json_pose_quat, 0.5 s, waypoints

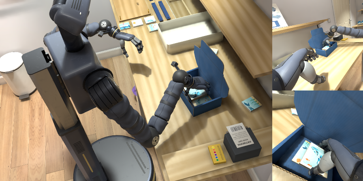R 543 -126 824, 1 14 -99, 99 -10 0, 85, tips 16 -4 125, 21 96 126, 4 96 125, -13 96 122, -27 94 108. L 363 216 926, 4 -57 -82, -71 56 -42, 70, tips 15 -4 124, 21 -89 125, 4 -89 125, -13 -90 122, -27 -91 109. Base. Camera -60 -965 2030, 21 63 -75, 88 -45 -13
{"right": {"position": [0.543, -0.126, 0.824], "rotation": [0.047, -0.741, -0.667, -0.050], "gripper": 0.085, "thumb": [0.016, -0.004, 0.125], "index": [0.021, 0.096, 0.126], "middle": [0.004, 0.096, 0.125], "ring": [-0.013, 0.096, 0.122], "little": [-0.027, 0.094, 0.108]}, "left": {"position": [0.363, 0.216, 0.926], "rotation": [0.098, 0.376, -0.877, 0.283], "gripper": 0.070, "thumb": [0.015, -0.004, 0.124], "index": [0.021, -0.089, 0.125], "middle": [0.004, -0.089, 0.125], "ring": [-0.013, -0.090, 0.122], "little": [-0.027, -0.091, 0.109]}, "base": [0.000, 0.000, 0.000]}

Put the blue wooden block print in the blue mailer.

{"right": {"position": [0.543, -0.126, 0.814], "rotation": [0.047, -0.747, -0.662, -0.052], "gripper": 0.071, "thumb": [0.014, 0.012, 0.126], "index": [0.021, 0.087, 0.127], "middle": [0.004, 0.091, 0.125], "ring": [-0.012, 0.093, 0.122], "little": [-0.028, 0.095, 0.107]}, "left": {"position": [0.362, 0.216, 0.926], "rotation": [0.098, 0.374, -0.879, 0.281], "thumb": [0.015, -0.005, 0.124], "ring": [-0.013, -0.089, 0.122]}, "base": [0.000, 0.000, -0.001]}
